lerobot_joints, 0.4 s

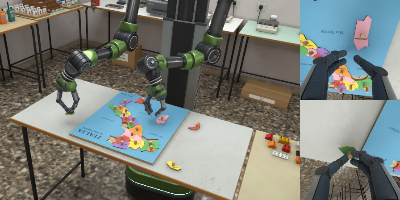R joints 12 11 85 -29 -73 -116, 562 -361 86, 7 10 -99, -32 94 7, 4, tips 0 -12 145, 12 11 147, -12 7 146. L joints -41 5 90 -33 -111 -65, 410 0 74, 2 -8 -100, 16 98 -8, 16, tips 0 17 146, 12 -16 146, -12 -15 146. Torso joints 698. Base. Camera 1589 337 828, -83 -25 -49, -33 94 6
{"right_j1.pos": 12.1, "right_j2.pos": 10.7, "right_j3.pos": 84.7, "right_j4.pos": -29.0, "right_j5.pos": -73.0, "right_j6.pos": -115.7, "right_grip.pos": 3, "right_thumb_x.pos": 0.0, "right_thumb_y.pos": -11.6, "right_thumb_z.pos": 145.3, "right_index_x.pos": 11.5, "right_index_y.pos": 11.4, "right_index_z.pos": 147.4, "right_middle_x.pos": -11.5, "right_middle_y.pos": 7.2, "right_middle_z.pos": 145.9, "left_j1.pos": -40.9, "left_j2.pos": 4.8, "left_j3.pos": 90.4, "left_j4.pos": -32.9, "left_j5.pos": -110.7, "left_j6.pos": -65.4, "left_grip.pos": 13, "left_thumb_x.pos": 0.0, "left_thumb_y.pos": 17.3, "left_thumb_z.pos": 145.8, "left_index_x.pos": 11.5, "left_index_y.pos": -16.0, "left_index_z.pos": 146.4, "left_middle_x.pos": -11.5, "left_middle_y.pos": -15.4, "left_middle_z.pos": 146.3, "t1.pos": 698.1, "forward.pos": 0.0, "left.pos": 0.0, "turn_left.pos": 0.0}

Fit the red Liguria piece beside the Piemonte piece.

{"right_j1.pos": -2.8, "right_j2.pos": 15.5, "right_j3.pos": 78.3, "right_j4.pos": -35.1, "right_j5.pos": -88.3, "right_j6.pos": -89.4, "right_grip.pos": 0, "right_thumb_x.pos": 0.0, "right_thumb_y.pos": -9.7, "right_thumb_z.pos": 144.5, "right_index_x.pos": 11.5, "right_index_y.pos": 8.2, "right_index_z.pos": 146.3, "right_middle_x.pos": -11.5, "right_middle_y.pos": 7.6, "right_middle_z.pos": 145.8, "left_j1.pos": -32.2, "left_j2.pos": -6.2, "left_j3.pos": 101.8, "left_j4.pos": -36.3, "left_j5.pos": -108.7, "left_j6.pos": -72.5, "left_grip.pos": 13, "left_thumb_x.pos": 0.0, "left_thumb_y.pos": 16.5, "left_thumb_z.pos": 145.8, "left_index_x.pos": 11.5, "left_index_y.pos": -16.1, "left_index_z.pos": 146.4, "left_middle_x.pos": -11.5, "left_middle_y.pos": -15.0, "left_middle_z.pos": 146.6, "t1.pos": 698.1, "forward.pos": 0.0, "left.pos": 0.0, "turn_left.pos": 0.0}
